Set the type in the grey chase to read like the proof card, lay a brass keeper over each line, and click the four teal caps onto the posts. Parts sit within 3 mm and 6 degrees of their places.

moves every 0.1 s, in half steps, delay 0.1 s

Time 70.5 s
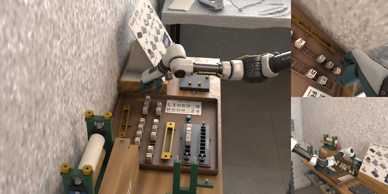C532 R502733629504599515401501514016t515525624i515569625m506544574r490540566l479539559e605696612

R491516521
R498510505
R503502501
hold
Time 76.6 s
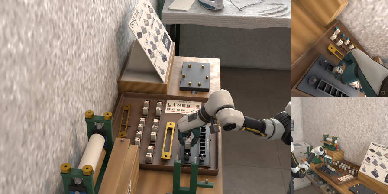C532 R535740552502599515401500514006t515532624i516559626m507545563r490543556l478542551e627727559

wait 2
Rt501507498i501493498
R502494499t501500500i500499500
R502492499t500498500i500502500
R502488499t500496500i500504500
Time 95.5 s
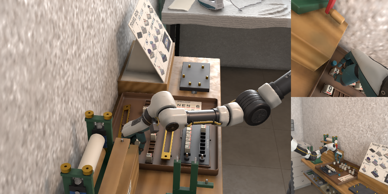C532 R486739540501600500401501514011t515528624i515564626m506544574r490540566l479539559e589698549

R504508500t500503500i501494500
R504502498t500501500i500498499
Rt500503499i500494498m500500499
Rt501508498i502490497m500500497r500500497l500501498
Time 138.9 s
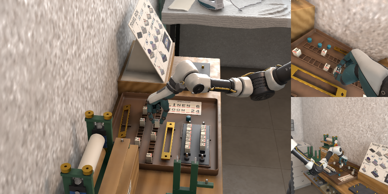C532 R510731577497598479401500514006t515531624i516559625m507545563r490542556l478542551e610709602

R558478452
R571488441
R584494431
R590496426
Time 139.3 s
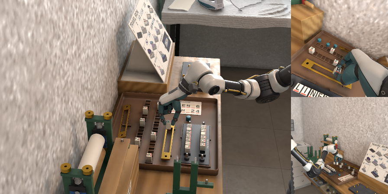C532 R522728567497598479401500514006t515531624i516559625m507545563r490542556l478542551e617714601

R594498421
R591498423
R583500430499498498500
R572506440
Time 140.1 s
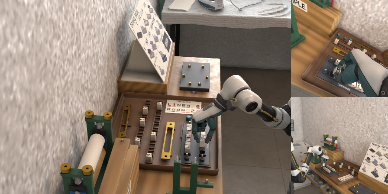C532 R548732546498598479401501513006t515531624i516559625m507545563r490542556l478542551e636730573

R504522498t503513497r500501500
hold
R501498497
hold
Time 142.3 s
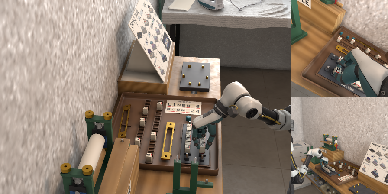C532 R548737546497598479400499510006t515530624i516558625m507545563r490543556l478542551e639730575

R502490499
hold
R501492497
hold
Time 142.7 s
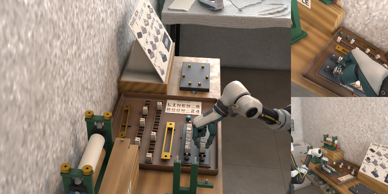C532 R548736546497598479400499510006t515530624i516558625m507545563r490543556l478542551e639730575

hold
Rt502514496i501490497
R501498497501502497500
R501502497499508494500
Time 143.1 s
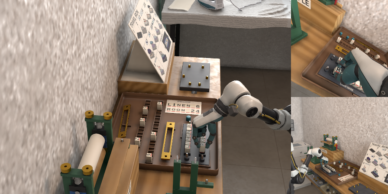C532 R548736546497598479400499510006t515531624i516559625m507545563r490543556l478542551e639730575

R500504496499512494500
R501508497
R501508497
R502510499
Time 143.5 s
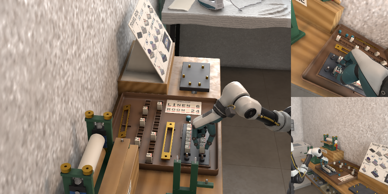C532 R548737545500598479401503515006t515532624i516560625m507545562r490543556l478542551e638730572

R502510499
R502510499
R501508497
hold
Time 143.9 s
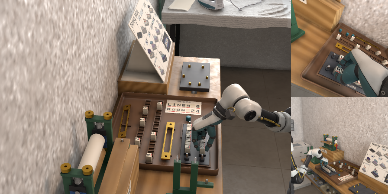C532 R548739546500598479401503515006t515532624i516560625m507545562r490543556l478542551e640731572

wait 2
R499500498t501506498i501494498
R499498498t500501500i500500501
R499496498t500498500i500502500
R501490497t500496500i499504500
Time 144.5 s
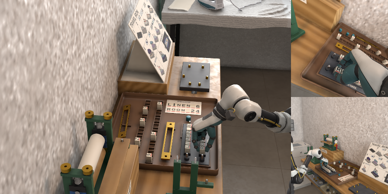C532 R548740545499598479401503515007t515531624i516560626m507545562r490543556l478542551e640731572

R501476497t500494500i499508499m500500502r500499502l500499501
R500462500m500497504r500500504l501498505
R492458506503500501500t500498500i500504500m500500505r500499504l500499504
R481460512504500500500m500500504r500497504l501498504
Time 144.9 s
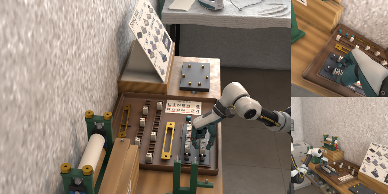C532 R548736545499598479401503515016t515525624i515567625m507544565r490542558l478540552e638730572

R467468524508500498500t500501500m499502505r500498504l501499504
R452474534512500498500m499500506r500499505l501499504
R436484547518500500500
R426492552521500501500m500499503
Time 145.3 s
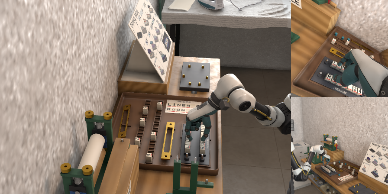C532 R542730550500599484401503515016t515525624i515569626m506544571r490540564l479539558e628727576

R427496554519500501500
R433496549516500501500
R450496538512500501500
R465496527507500501500
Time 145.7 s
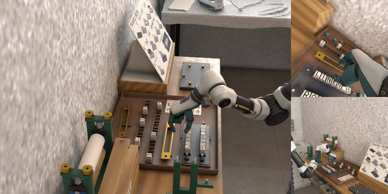C532 R526729562501600497401501515016t515526624i515569626m506543574r490540566l479539559e615720581

R484498513
R496496505
hold
hold
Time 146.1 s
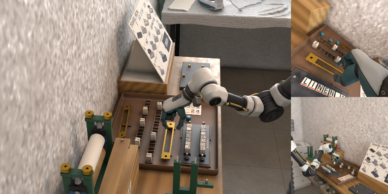C532 R522729565500600499401500515016t515526624i515569626m506543574r490540566l479539559e614719582

Rt500499500i500501500m500500501
Rt500491502i500511502m500500509
Rt500478502i503523502m498513534
Rt500469500i506530499m499543547
Rt500473497i506524496m499558536
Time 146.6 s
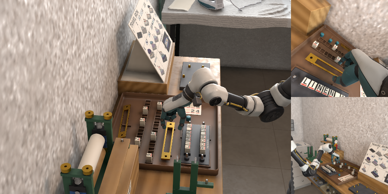C532 R522729565500600499401500515033t515515626i516582628m506544589r490540566l479539559e614719582

Rt500484497i506513497m502541516
Rm502522501
Rm501510499
hold
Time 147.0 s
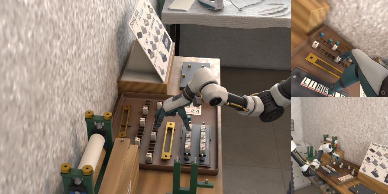C532 R522729565500600499401500515096t515488623i524605625m506602626r490540566l479539559e614719582

R502494499t500512501i500488501m500488500
R502490499t500516501m500487500
R501486497t500514501i500488500m500488500
R499484498t500512500i500490500m500488500
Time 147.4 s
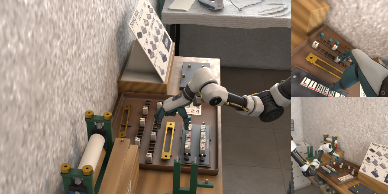C532 R522729565500600499401500515081t515499624i524595626m506595625r490540566l479539559e613719582

R499484498t500513500i500489500m500488500
R498484501t500512500i500489500m500488500
R497486499501498502500t500504500i500490500m500495500
R496488500t500502500i500495500m500495500
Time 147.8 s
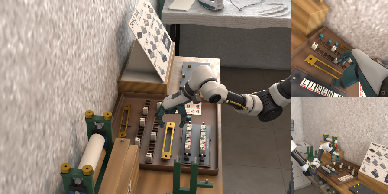C532 R522727565500600499401500515051t515515625i524581626m506580625r490540566l479539559e612718582

R494492501t500502500i500497500
R494498501i500498500
R496504500i500499500
R497506499
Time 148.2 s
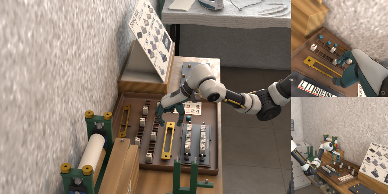C532 R520726566500600500401500514043t515517625i524575626m506575625r490540566l479539559e611718582

R499508498501500502500
R499508498
R502510499
R502508499
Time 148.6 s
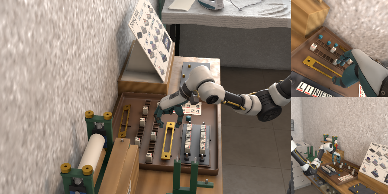C532 R519728566499600500401499515043t515518625i524575626m506575625r490540566l479539559e612718582

R502510499
R501508497
R502510499501500502500
R502508499
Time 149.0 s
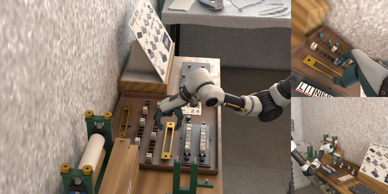C532 R519730566499600500401499514043t515518625i524575626m506575625r490540566l479539559e612719582

R502510499
R502508499
R502510499
R502508499
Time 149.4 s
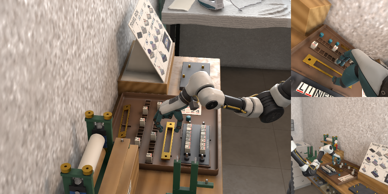C532 R519733566498600500401498514043t515518625i524575626m506575625r490540566l479539559e614720581

R502508499499498503500
R502508499
R502510499
R502508499
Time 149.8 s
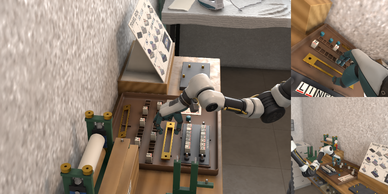C532 R519736566497600500401497514043t515518625i524575626m506575625r490540566l479539559e615720582

R504508498
R504510498
R502510499
R502510499
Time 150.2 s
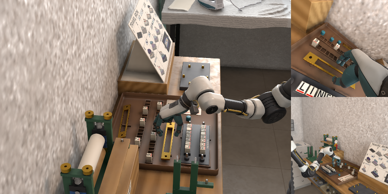C532 R519738566497600500401497514043t515518625i524575626m506575625r490540566l479539559e616721582

R502506499
hold
hold
hold
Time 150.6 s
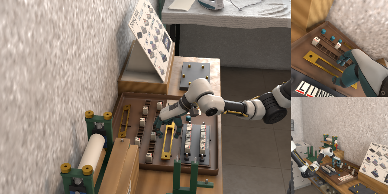C532 R519740566497600500401497514043t515518625i524575626m506575625r490540566l479539559e617721582

R503508496t500505500i500494500m500495500
R503518496
R503524496t500505500i500494500m500495500
R502518499t500505500i500494500m500495500
R502510499t500505500i500494500m500495500
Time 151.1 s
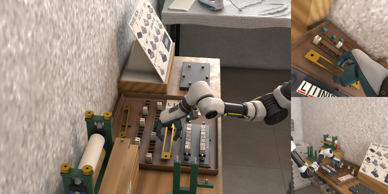C532 R519744565497600500401498514031t515523625i524569626m506570625r490540566l479539559e618722581

Rt500501500i500499500m500495500
Rt500506499i499496499m500499499
Rt501514497i499493498m500496498r500501498l500501498
Rt502521494i499489497m500493497r500500497l501500497
Rt502522494m500491497r500500497l501500497
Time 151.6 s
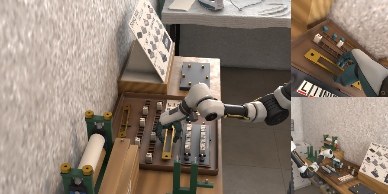C532 R519745565497600500401497514028t515524625i524567626m506567625r490540565l479539559e618722581

Ri498488497m500490497r500500497l501501497
Rr500500497l501501498
Rr500500497l500500498
R502486499r500501497l500500498
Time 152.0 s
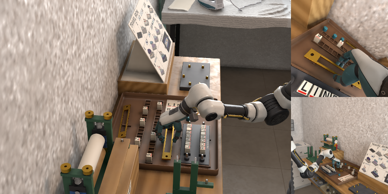C532 R519745565497600500401497514027t515525625i524566626m507567625r490540561l479540555e618722581

R502466499
R502448499500500500500
R507438496i499488496r500501498l500501498
R518444495
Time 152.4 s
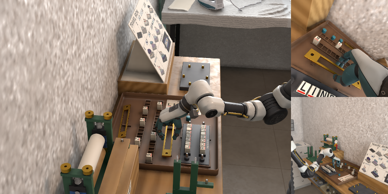C532 R519740566498600500401498514027t515525625i524566626m507567625r490541558l479540553e617721582

R533456494
R550472492r499501499l500501499
R567484490
R586492487
